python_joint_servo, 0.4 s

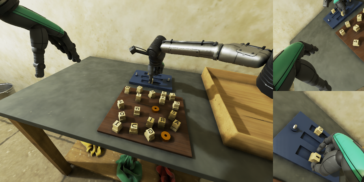R joints 133 27 -118 68 79 -66 69, 759 -206 38, -1 -3 -100, 90 -43 0, 19, tips 15 23 124, 15 71 126, 6 43 71, -10 40 64, -22 40 57. L joints 152 52 -104 103 103 -68 24, 581 139 196, 0 0 -100, -88 48 0, 96, tips 15 12 123, 21 -106 124, 4 -106 125, -13 -107 122, -28 -104 102. Torso joints 77. Base. Head -10 14. Camera 261 -17 326, 79 -18 -58, -17 -98 7
right.servo_j([2.320, 0.473, -2.057, 1.180, 1.373, -1.156, 1.207])
right.gripper.move(0.019)
right.move_thumb(0.015, 0.023, 0.124)
right.move_index(0.015, 0.071, 0.126)
right.move_middle(0.006, 0.043, 0.071)
right.move_ring(-0.010, 0.040, 0.064)
right.move_little(-0.022, 0.040, 0.057)
left.servo_j([2.652, 0.903, -1.819, 1.796, 1.803, -1.185, 0.417])
left.gripper.move(0.096)
left.move_thumb(0.015, 0.012, 0.123)
left.move_index(0.021, -0.106, 0.124)
left.move_middle(0.004, -0.106, 0.125)
left.move_ring(-0.013, -0.107, 0.122)
left.move_little(-0.028, -0.104, 0.102)
torso.move(0.077)
base.move(0.000, 0.000, 0.000)
head.move(-0.182, 0.248)

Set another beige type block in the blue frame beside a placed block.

right.servo_j([2.332, 0.473, -2.045, 1.176, 1.380, -1.172, 1.194])
right.move_thumb(0.015, 0.022, 0.124)
right.move_index(0.015, 0.071, 0.125)
right.move_middle(0.006, 0.044, 0.074)
right.move_ring(-0.010, 0.040, 0.066)
right.move_little(-0.021, 0.040, 0.059)
